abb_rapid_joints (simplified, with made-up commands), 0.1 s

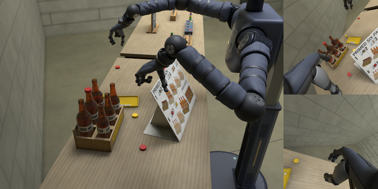R joints 98 21 -101 61 68 -68 65, 741 -164 315, 0 0 -100, 95 -32 0, 44, tips 14 17 124, 24 76 125, 6 77 125, -10 40 66, -22 39 60. L joints 27 74 -1 114 86 -84 4, 461 379 365, -4 -2 -100, -92 40 2, 96, tips 15 12 123, 23 -106 124, 6 -106 125, -10 -40 66, -21 -39 60. Torso joints 800. Base. Camera 350 1270 903, 15 -83 -54, -99 -16 -2
T_ROB_R: MoveAbsJ [98.4,20.8,-101.1,60.6,67.8,-68.4,64.7], v10, fine, tool0;
T_ROB_R: g_MoveTo 44.4;
T_ROB_R: Set_thumb [14.5,16.8,124.0];
T_ROB_R: Set_index [23.8,75.9,125.2];
T_ROB_R: Set_middle [5.9,76.6,125.0];
T_ROB_R: Set_ring [-9.9,39.9,66.0];
T_ROB_R: Set_little [-21.6,39.3,59.5];
T_ROB_L: MoveAbsJ [26.6,73.8,-0.7,113.9,86.3,-84.5,4.0], v10, fine, tool0;
T_ROB_L: g_MoveTo 96.0;
T_ROB_L: Set_thumb [15.0,12.3,123.0];
T_ROB_L: Set_index [23.3,-105.5,124.3];
T_ROB_L: Set_middle [5.9,-106.2,125.3];
T_ROB_L: Set_ring [-10.1,-40.3,66.3];
T_ROB_L: Set_little [-21.0,-38.7,60.1];
Set_torso [800.4];
Set_base [0.0,0.0,0.0];

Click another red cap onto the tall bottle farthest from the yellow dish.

T_ROB_R: MoveAbsJ [98.4,20.8,-101.1,60.6,67.8,-68.4,64.6], v10, fine, tool0;
T_ROB_R: g_MoveTo 45.0;
T_ROB_R: Set_thumb [14.5,16.7,124.0];
T_ROB_R: Set_index [23.4,76.7,125.1];
T_ROB_R: Set_middle [5.9,76.8,124.9];
T_ROB_R: Set_ring [-9.9,40.4,65.3];
T_ROB_R: Set_little [-21.3,39.3,59.7];
T_ROB_L: MoveAbsJ [34.3,73.8,-11.4,110.2,88.6,-80.7,-2.3], v500, fine, tool0;
T_ROB_L: Set_thumb [15.0,12.0,123.1];
T_ROB_L: Set_index [23.1,-105.7,124.2];
T_ROB_L: Set_ring [-10.2,-40.6,66.2];
T_ROB_L: Set_little [-20.6,-38.6,60.1];
